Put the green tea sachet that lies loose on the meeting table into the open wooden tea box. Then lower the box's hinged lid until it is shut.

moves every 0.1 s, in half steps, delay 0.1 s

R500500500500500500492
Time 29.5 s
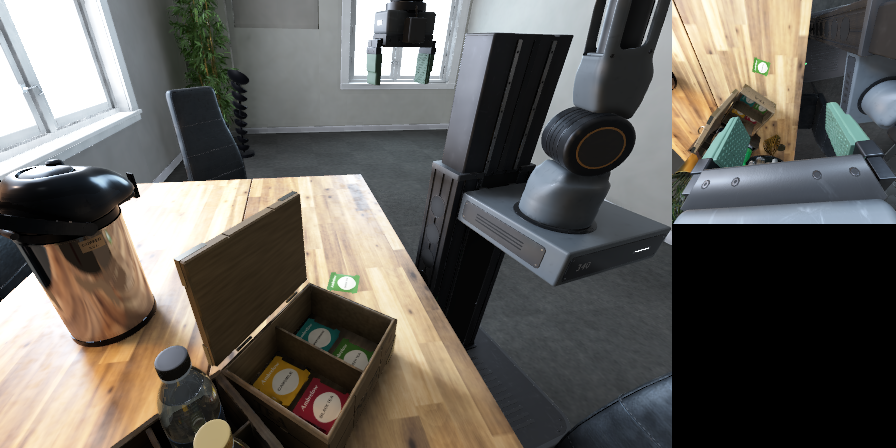C530 R530518415500600500594500533094e613463402

R497514497500502500500
R491536492500506500500
R482562486500512500500
R474584480500516500500
R471598477500518500500
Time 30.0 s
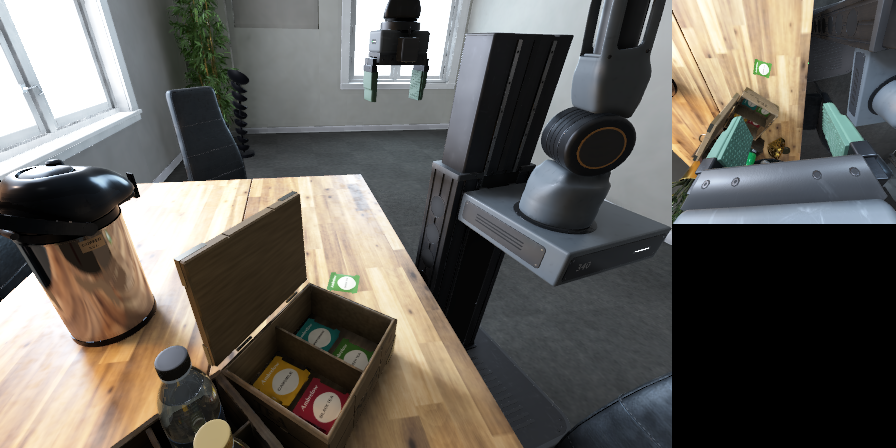C530 R528527413500600500596500527086e611463402

R471604477500518500500
R471606477499518502500
R471604477499518502500
R471604477500520500500
R469604476500520500500
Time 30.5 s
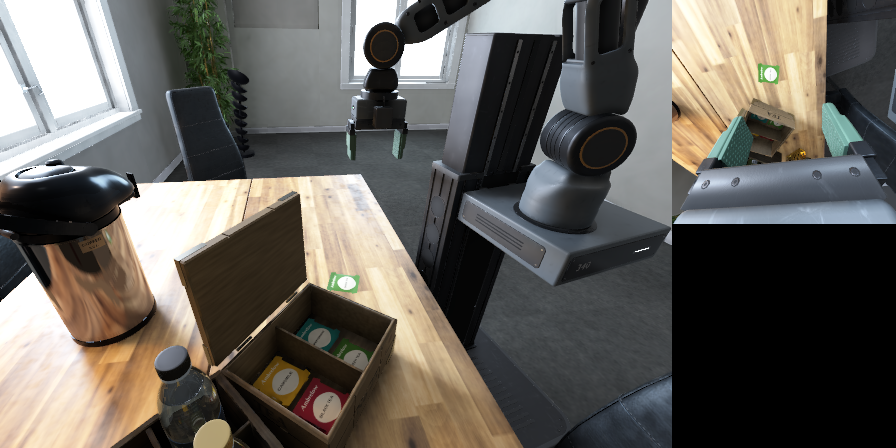C530 R520555406500600500599500511086e596466402

R468604478499518502500
R472604479499518502500
R476604481500516500500
R476606481502516501500
R477608482501514503500
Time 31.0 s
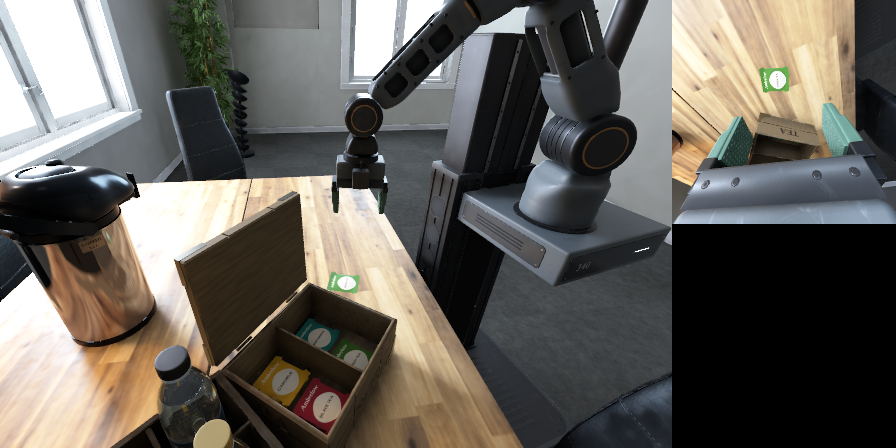C530 R512583401501600500600499494086e577476401

R480608485499512502500
R485604489500510500500
R487598490500508500500
R491578492499506502500
R495552496499504502500
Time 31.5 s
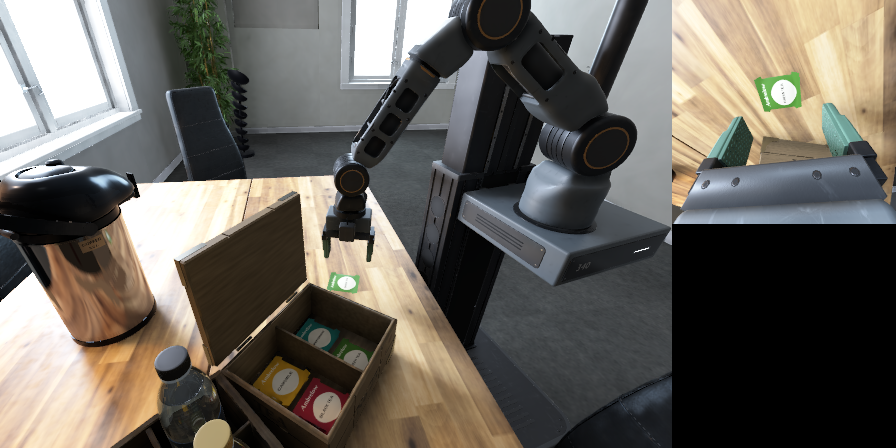C530 R507610397501600500599499484086e559492399

R496528498
R498512499
R500504500
hold
R500500500
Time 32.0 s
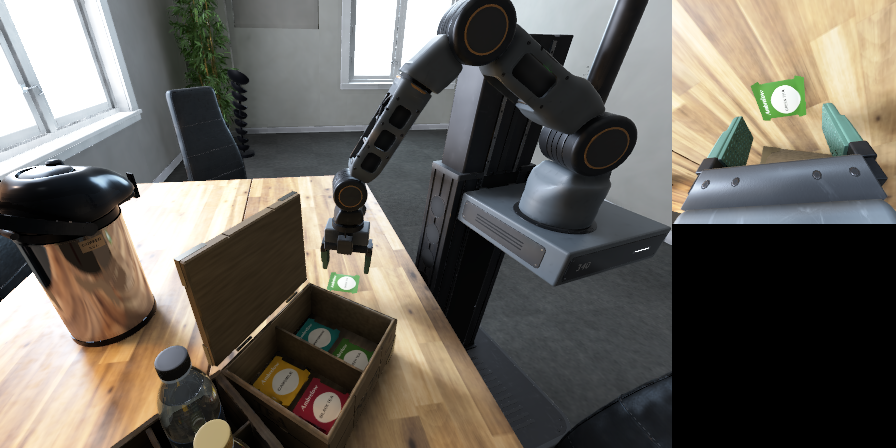C530 R507616397500600500599500483086e555497398

hold
R500500500500502500497
R498512499
R496534500
R494548499
R496552500
R497544501
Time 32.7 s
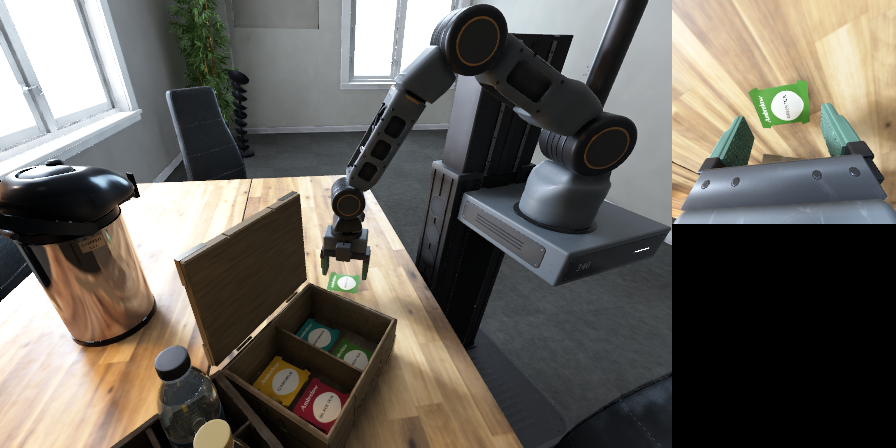C530 R506622397500600500598500482083e552502398

R500534500
R500518500
hold
R500504500
hold
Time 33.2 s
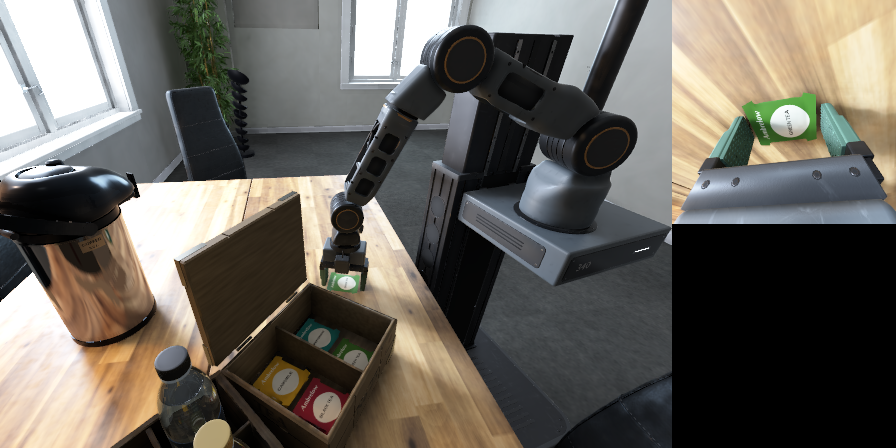C530 R505629397500600500598500482083e549507398

R500504500500500500497
R500504500500500500496
hold
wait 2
R502504501500500500497
hold
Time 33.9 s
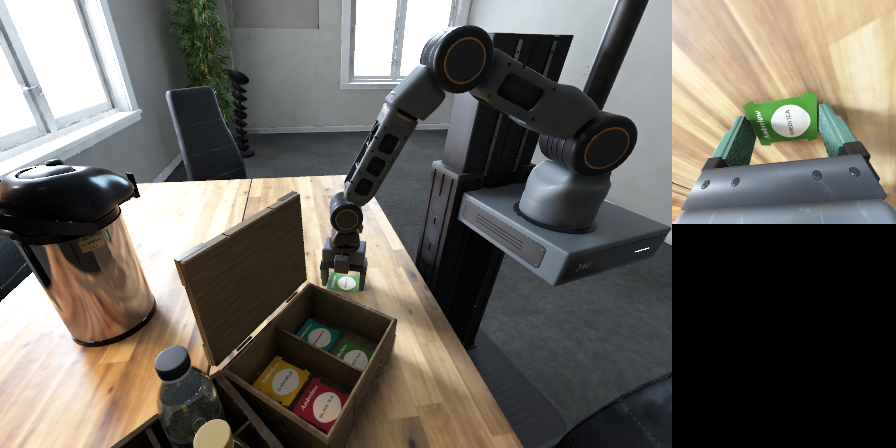C530 R505629397500600500598500482076e549507398

R502504501500500500497
hold
R502504501500500500497
hold
R503504499500500500497
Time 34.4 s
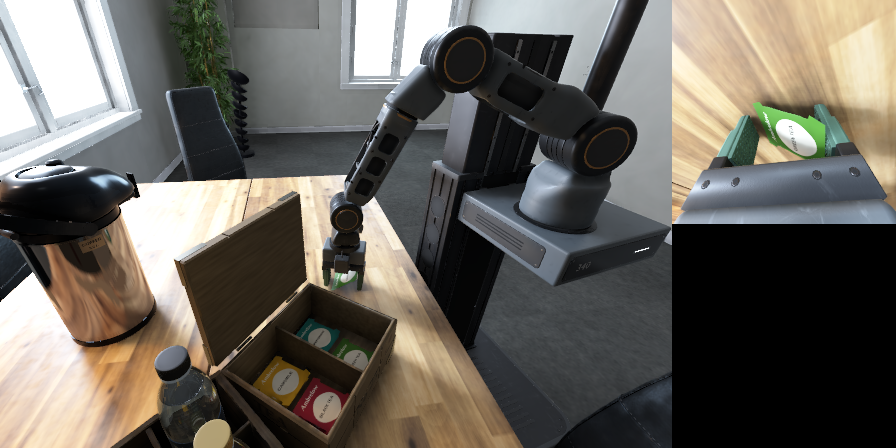C530 R505629397500600500598500482070e549507398

hold
R501504498500500500497
hold
R500504500
hold
R500494500
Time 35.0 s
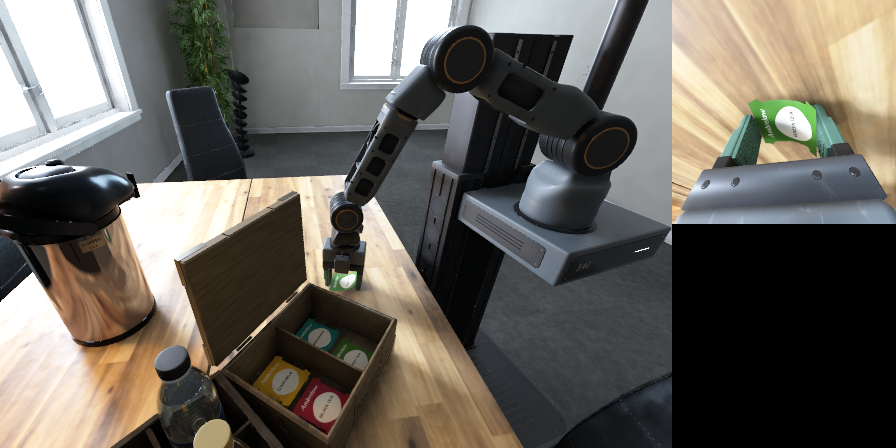C530 R505629397500600500598500482064e549507398

R500480500
R502456496500502500500
R502434490500504500500
R504422476500508500500
R508420462500512500500
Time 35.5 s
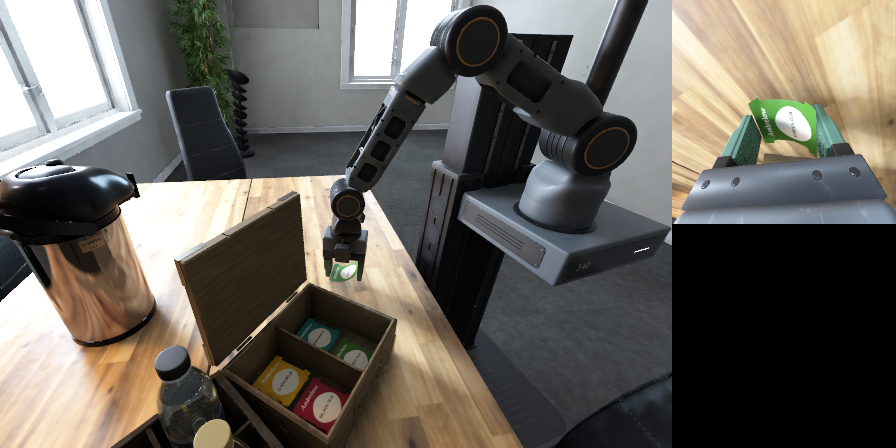C530 R506618395500600500598500480064e553501398

R510430450500514500500
R509442447500516500500
R508460456500514500500
R505476472500510500500
R503488484
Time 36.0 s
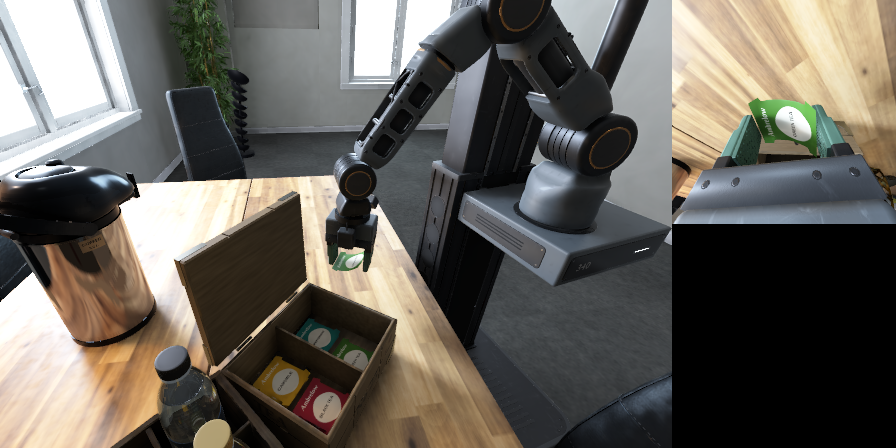C530 R508603384499600500595501468064e562489392

R501494492
R500498496500502500500
R500500500
hold
hold
hold
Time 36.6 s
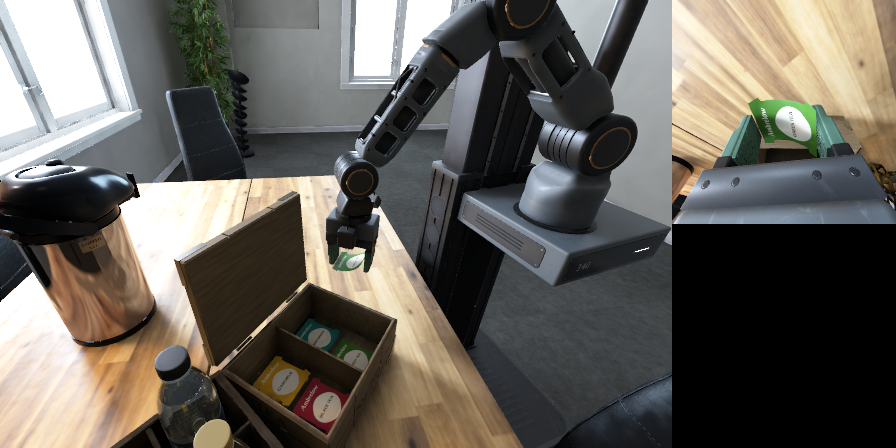C530 R508602382499600500594501466064e563488391

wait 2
R502496481500502500500
R505492459500506500500
R500490433500510500500
R492492418500512500500
R480496409500514500500
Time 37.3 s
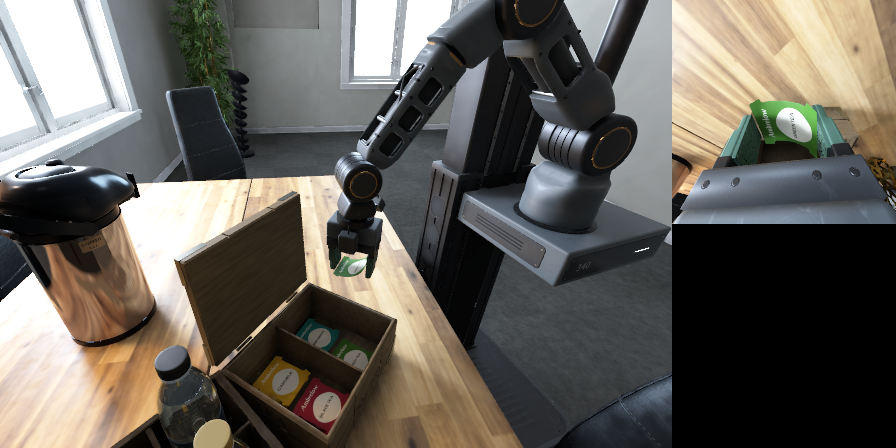C530 R509601374500600500593501462064e564488387

R473498406498514499500
R471508411498514499500
R470522422500512500500
R478542445500508500500
R487558470
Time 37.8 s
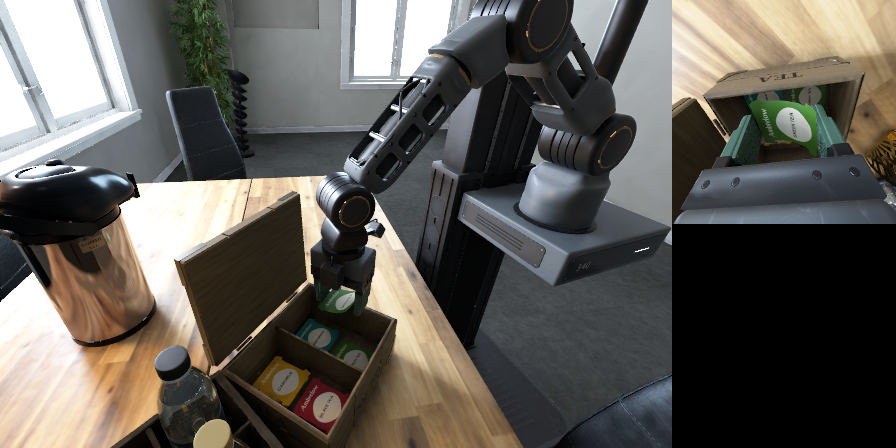C530 R502602351500600500587500451064e561497375

R496566489497502501500
R499566497
R502562501
R501556503500500500500
R500540500
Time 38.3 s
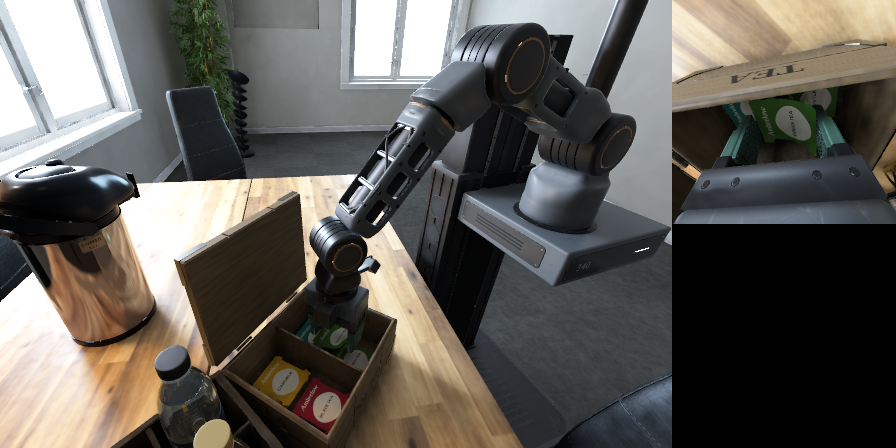C530 R500618347500600500586500449064e555509371

R500522500500500500519
R500508500
hold
R500500500
hold
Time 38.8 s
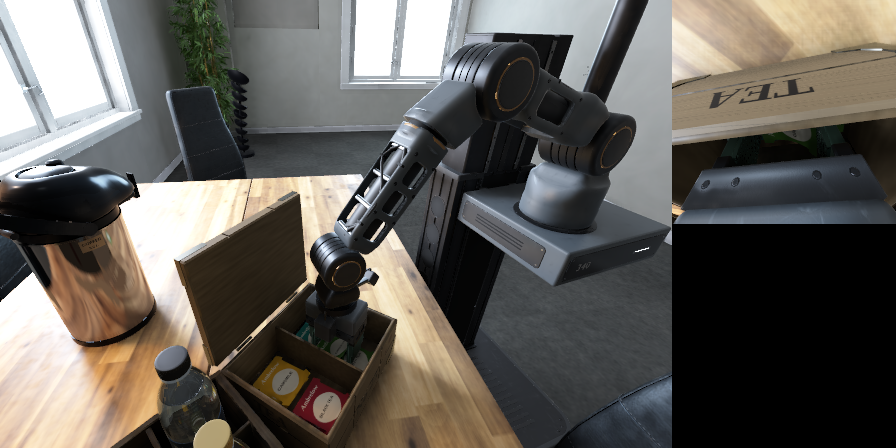C530 R500624347500600500586500449065e553513371

hold
hold
hold
hold
R500478500
R500452500
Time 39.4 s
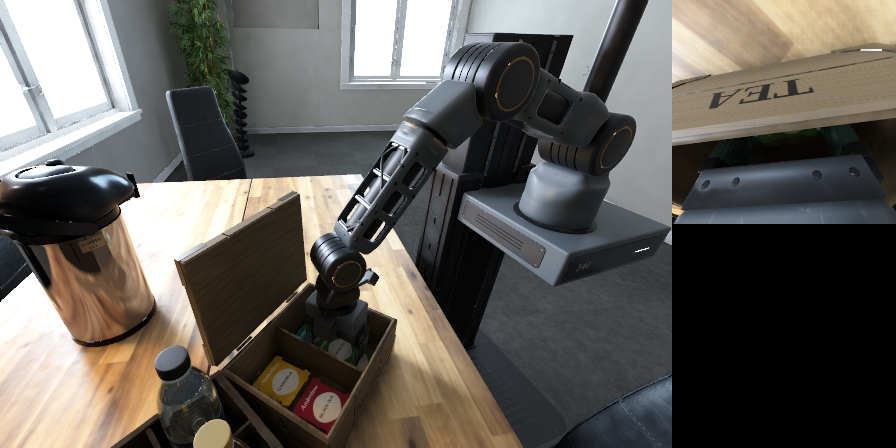C530 R500624347500600500586500449083e553513371

R500422500
R497406501500500500461
R495394502
R491392505
R487394510502500501500
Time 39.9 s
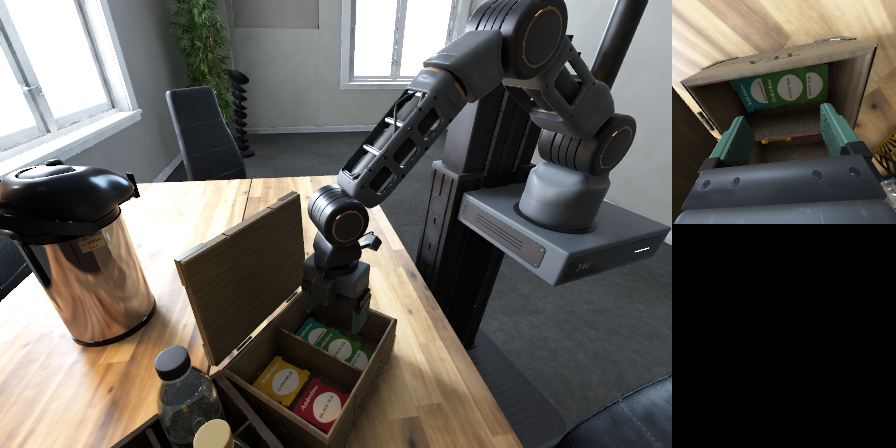C530 R500601347500600499586500449077e559500373

R484394513
R481394514
R481394514
R478396515502500501500
R478398517
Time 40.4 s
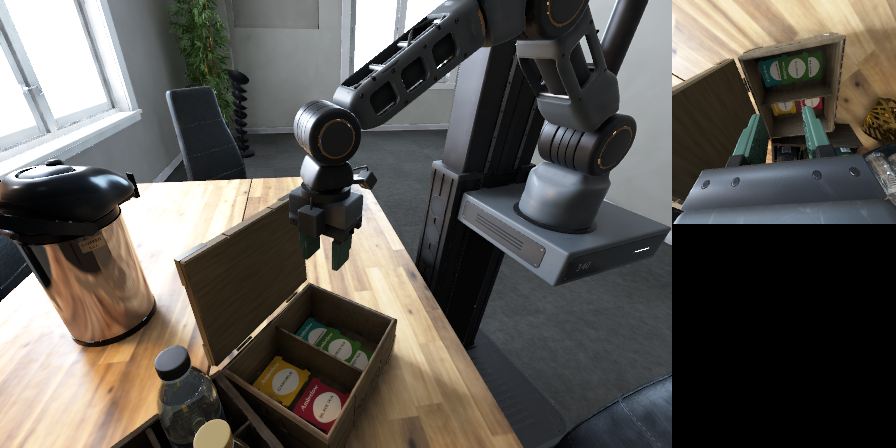C530 R496573351499600500586501449044e567488379

R466404524
R449418533
R433448541
R426478545
R439498535
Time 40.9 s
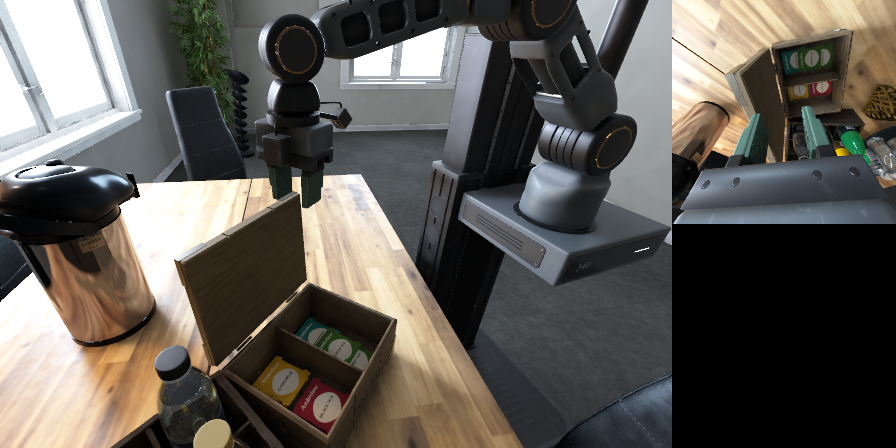C530 R483552359499600501586501449044e565488383

R462504523501500503500
R480504511
R491502507
hold
hold
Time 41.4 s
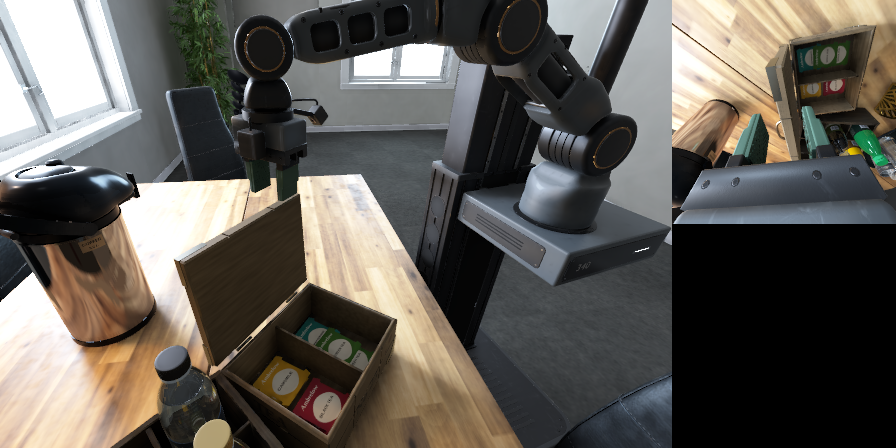C530 R475552364498600501586502449044e558496384

hold
R500520500
R502542501500502500483
R505556498
R511554494503500503500
R526536485507500514500
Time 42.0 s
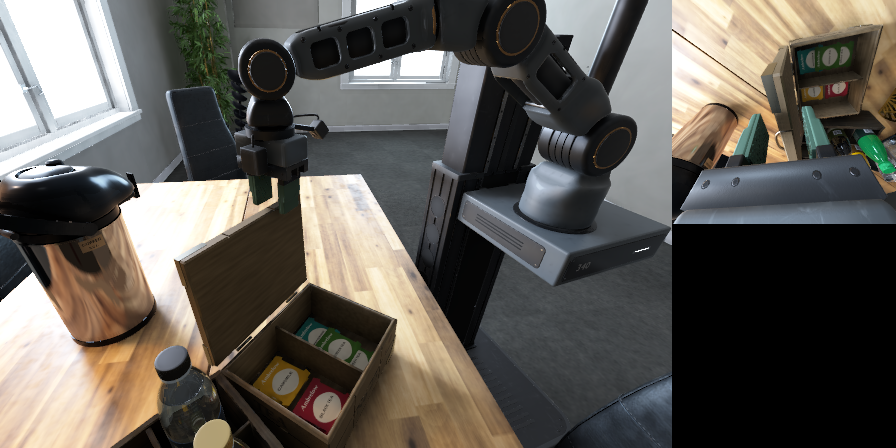C530 R476560364498600501586502449044e557497384

R541516476512500523500
R549504471516498529500
R548506470520498530500
R547510472519500532500
R549516471519500532525
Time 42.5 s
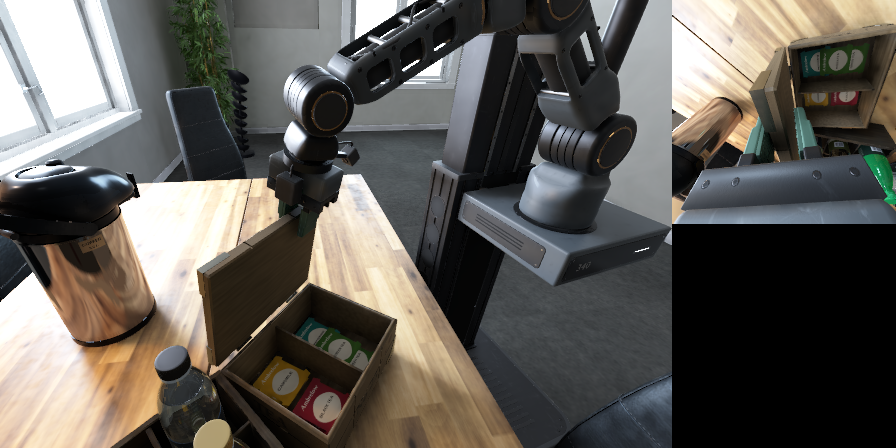C530 R485565358478597513583526451027e569485380

R552522470519500532500
R553528468520500530500
R554536466517500527500
R554544466514500523500
R552552470510500517500
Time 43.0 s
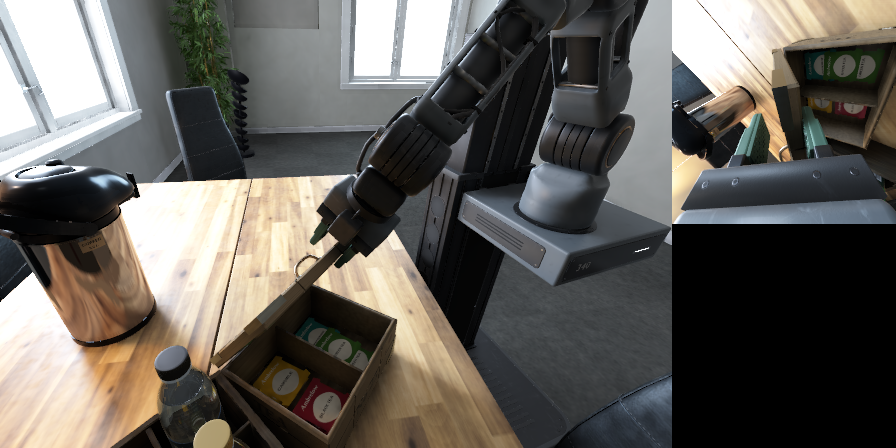C530 R499572350452583529572556458046e579480373

R549558473506500511500
R543564477
R535568480
R527566483
R520560489
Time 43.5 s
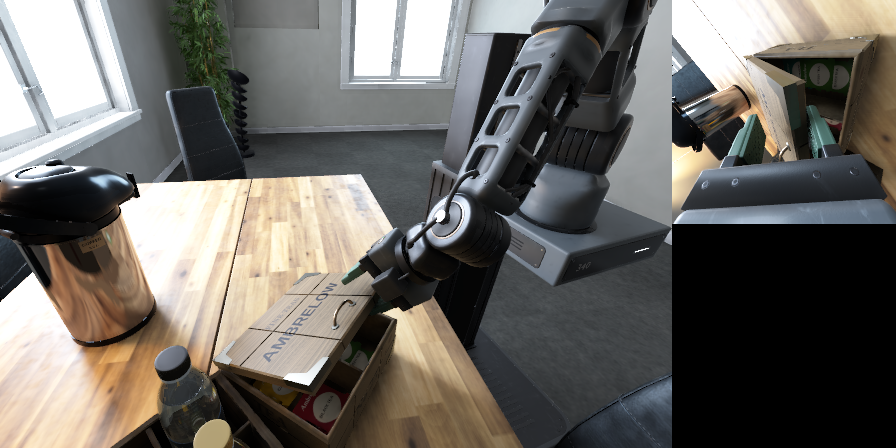C530 R511588343444576533566564461052e579486363

R517550492
R511540494
R509530495
R509522495
R509514495
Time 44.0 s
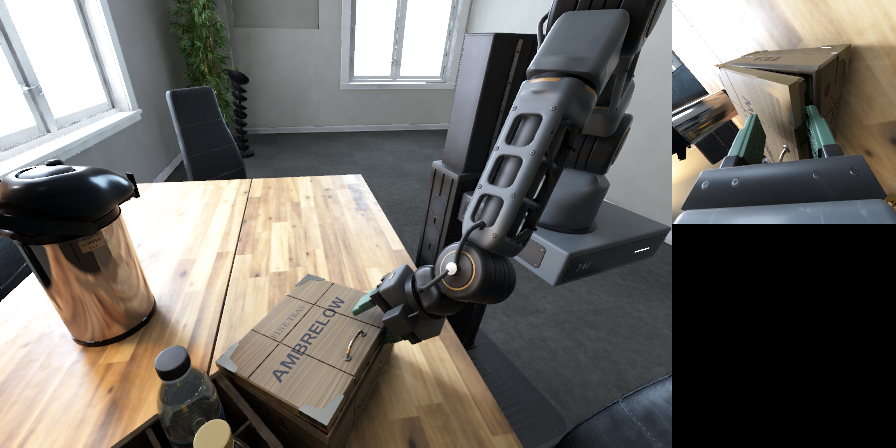C530 R515600341444576533566564461052e576493357

R509510495
R508508497
R508508497
R508506497
R509504495
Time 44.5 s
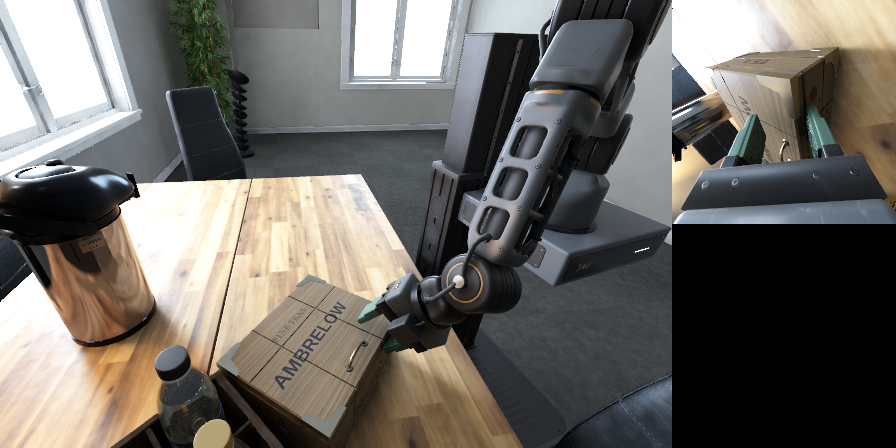C530 R517603339444577532566564461052e576494355

hold
hold
hold
R509490493500502500540
R522478485500502500540
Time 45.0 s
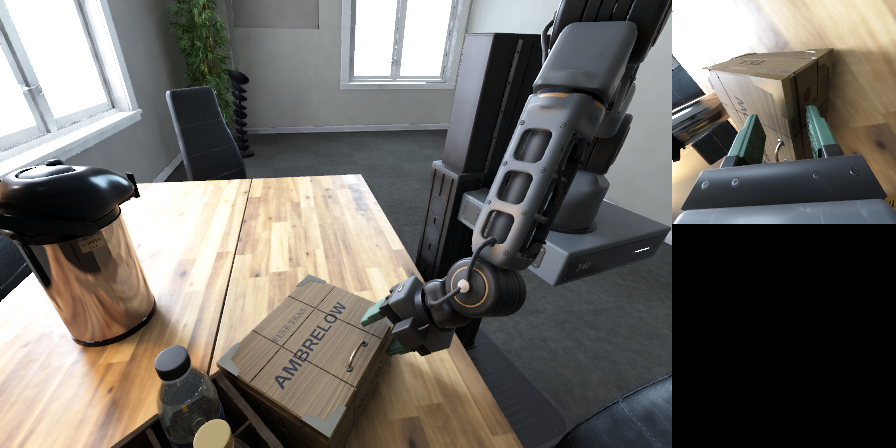C530 R518604339444577532566564461052e577494355

R532456481500500500540
R536438481500500500540
R535430478500500500537
R533436479
R523454486
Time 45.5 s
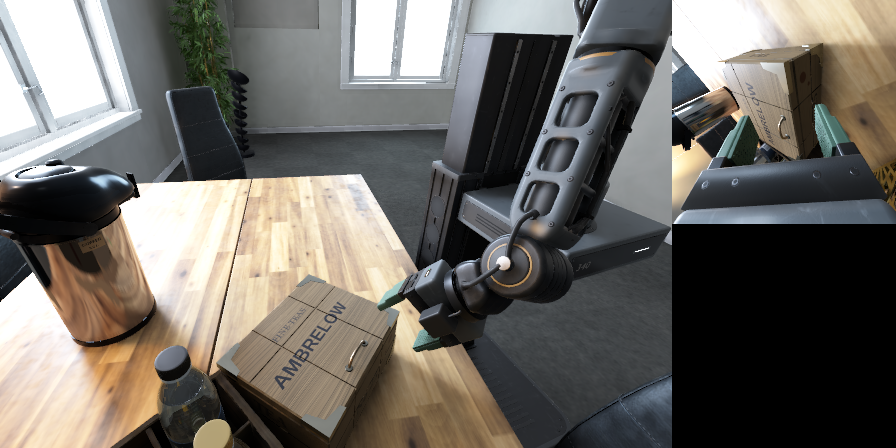C530 R526592334445577533566564460075e585486357

R515470491
R506486496
hold
hold
R500500500
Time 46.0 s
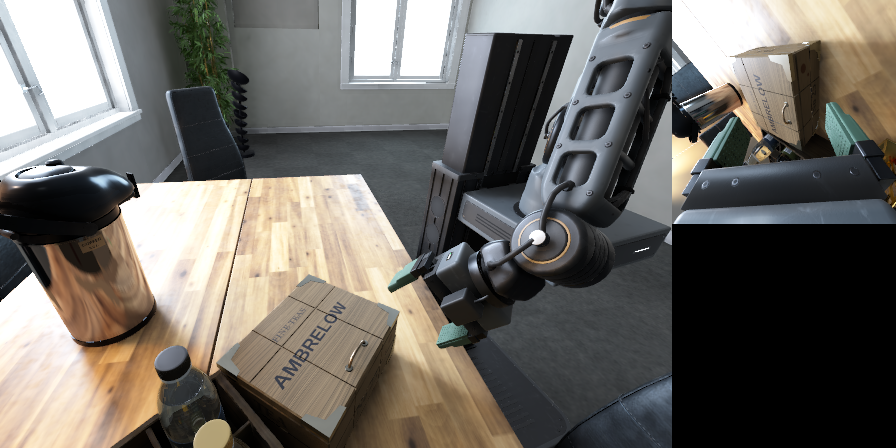C530 R529584332445577533566564461094e590482359

hold
hold
hold
hold
hold
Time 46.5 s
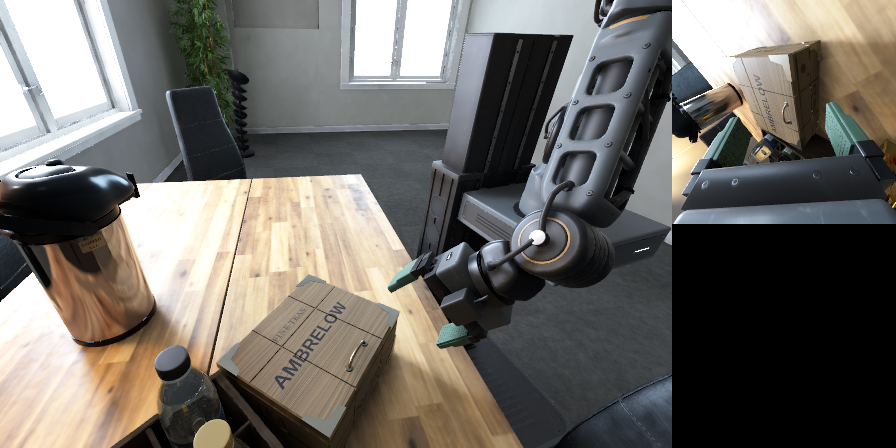C530 R529584332445577533566564461094e590482359

hold
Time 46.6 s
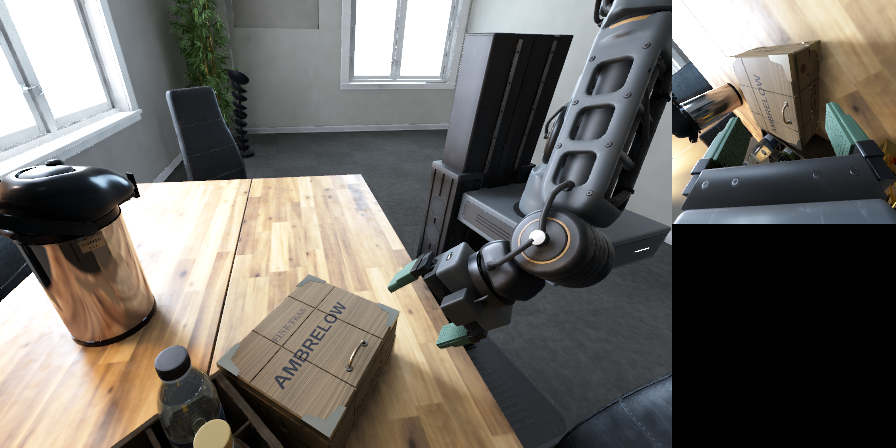C530 R529584332445577533566564461094e590482359

hold
hold
hold
hold
hold
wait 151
done
